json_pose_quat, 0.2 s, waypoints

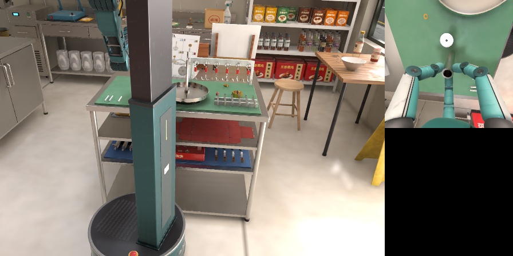R 179 -488 969, -3 -12 -99, 24 96 -12, 18, tips 0 -20 151, 14 8 150, -14 8 150. Base. Camera -663 1072 1558, 28 -82 -49, -94 -34 4
{"arm": {"position": [0.179, -0.488, 0.969], "rotation": [0.008, -0.122, -0.991, 0.062], "gripper": 0.018, "thumb": [0.000, -0.020, 0.151], "index": [0.014, 0.008, 0.150], "middle": [-0.014, 0.008, 0.150]}, "base": [0.000, 0.000, 0.000]}

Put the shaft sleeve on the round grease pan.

{"arm": {"position": [0.179, -0.488, 0.989], "gripper": 0.003, "thumb": [0.000, -0.003, 0.143], "index": [-0.004, -0.003, 0.139], "middle": [0.004, -0.003, 0.138]}}
